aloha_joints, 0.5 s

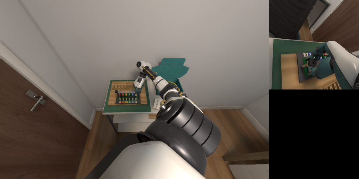R joints 18 48 72 81 -107 -103, 361 -474 125, 0 0 -100, -12 99 0, 23, tips 14 26 124, 24 62 125, 5 66 125, -10 41 58, -22 40 53. Torso joints 458. Base. Head -47 49. Camera 43 -64 754, 44 -48 -76, -74 -68 0
[0.322, 0.844, 1.250, 1.415, -1.870, -1.804, 0.24, 0.014, 0.026, 0.124, 0.024, 0.062, 0.125, 0.005, 0.066, 0.125, -0.010, 0.041, 0.058, -0.022, 0.040, 0.053, 0.458, 0.000, 0.000, 0.000, -0.827, 0.862]

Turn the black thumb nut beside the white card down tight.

[0.079, 1.009, 1.425, 1.631, -1.460, -1.417, 0.03, 0.016, 0.043, 0.120, 0.023, 0.052, 0.123, 0.006, 0.057, 0.122, -0.010, 0.040, 0.063, -0.021, 0.039, 0.058, 0.458, 0.000, 0.000, 0.000, -0.827, 0.861]
